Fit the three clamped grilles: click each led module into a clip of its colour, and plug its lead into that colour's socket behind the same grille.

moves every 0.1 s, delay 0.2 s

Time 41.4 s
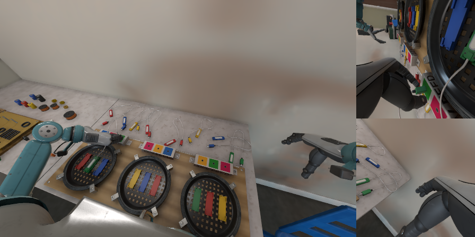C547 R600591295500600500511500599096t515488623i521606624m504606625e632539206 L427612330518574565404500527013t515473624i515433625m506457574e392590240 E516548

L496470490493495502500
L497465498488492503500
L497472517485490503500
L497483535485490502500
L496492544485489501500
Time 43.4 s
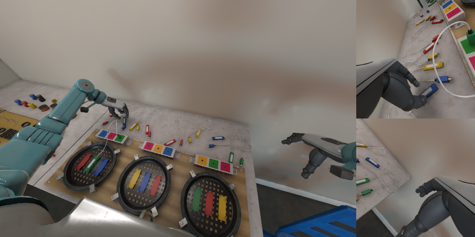C547 R600591295500600500511500599096t515488623i521606624m504606625e632539206 L420618367500600500403500477013t515473624i515433625m506457574e397571294 E516548

L501506500500499500500
L501512500
L501514500500499500500
L501513500
L500508500
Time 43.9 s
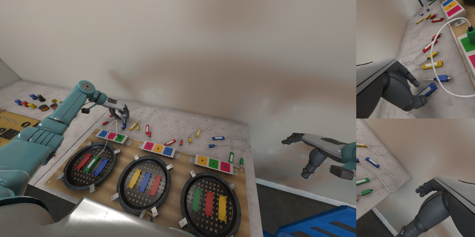C547 R600591295500600500511500599096t515488623i521606624m504606625e632539206 L421622367500600500403500476013t515473624i515433625m506457574e398572294 E516548

Lt500498500i500503500
Lt500496500i500505500
Lt500496500
Lt500496500i500506500
Lt500496500i501506500
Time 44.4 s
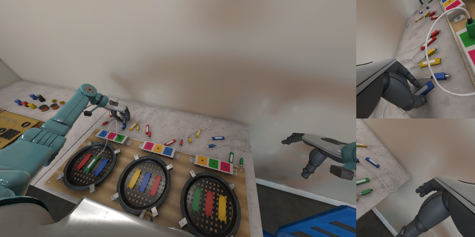C547 R600591295500600500511500599096t515488623i521606624m504606625e632539207 L421624367500600500403501475009t515470624i515436626m506457574e398573294 E516548

Lt500496500i501506500
Lt500501500i501506499
Lt500497499i501506498m500500499
Lt500493498i501509497m500500497
Lt501488496i501511496
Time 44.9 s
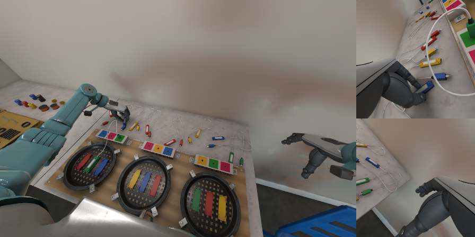C547 R600591295500600500511500599096t515488623i521606624m504606625e632539207 L421624367501600501403501475006t515469625i516439626m506457574e398573294 E516548

Lt501489497m500500497
L499500498t501489497i502511497m500500497
L499490495499501500500t501489497m500500497
L499476491499502500500m500500497
L499462487500505501500
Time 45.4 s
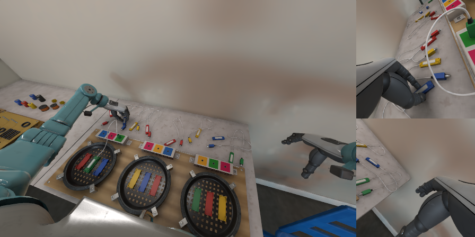C547 R600591295500600500511500599096t515488623i521606624m504606625e632539206 L421622366500600500403500476004t515468624i516441626m506456570e397572293 E516548

L499456482500508501500m500500497
L499456474500509500500
L499460466499510499500
L498470456499510500500m500500497
L498481450499510500500
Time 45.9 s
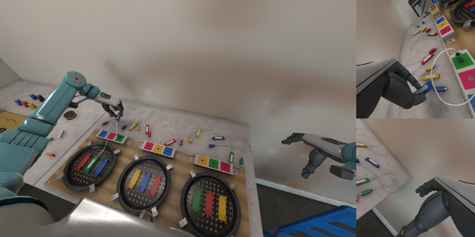C547 R600591295500600500511500599096t515488623i521606624m504606625e632539206 L420601354499600500401499489004t515468624i516441626m506456566e387566287 E516548

L498491446499510499500e477495461
L498497445499510499500i502513496m500499498e483502459
L498501444499510499500e490510459
L497503445499510500500e496517459
L497510446499510500500e498515457
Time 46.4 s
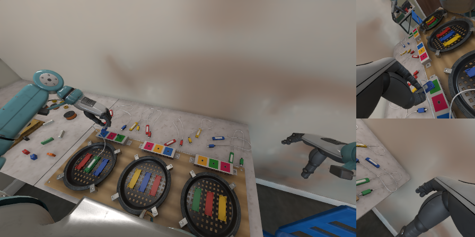C547 R600591295500600500511500599096t515488623i521606624m504606625e632539207 L419595329499600500400499506005t515468624i516441626m506455563e376566266 E516548

L497519449499509500500e499510456
L498529457499509500500e502509460
L498536466499509499500e500502467
L499535478499506500500e499499477
L499529487499503500500e502502486
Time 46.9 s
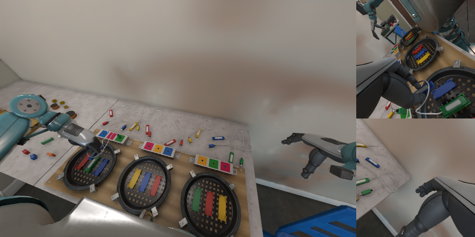C547 R600591295500600500511500599096t515488623i521606624m504606625e632539207 L418607301500600500403500525005t515468624i516441626m506455562e376571245 E516548

L500516494500502500500e502502493
L500505497
L500501499
hold
L500501500500499500500
